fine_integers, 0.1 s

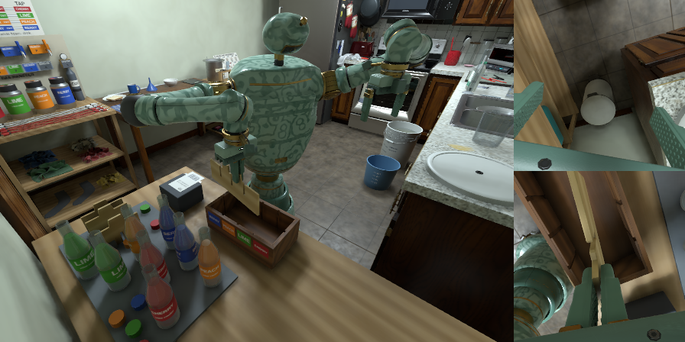R 418 -266 212, -1 0 -100, 35 -94 0, 5. L 427 199 349, 0 0 -100, 0 100 0, 110. Base. Camera 979 -406 615, -79 28 -55, 33 94 0
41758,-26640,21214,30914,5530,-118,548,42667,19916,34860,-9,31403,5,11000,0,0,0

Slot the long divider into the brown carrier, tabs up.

45778,-23528,20263,30479,7679,4,0,42668,19919,34860,-8,31404,-14,11000,-6,-6,3
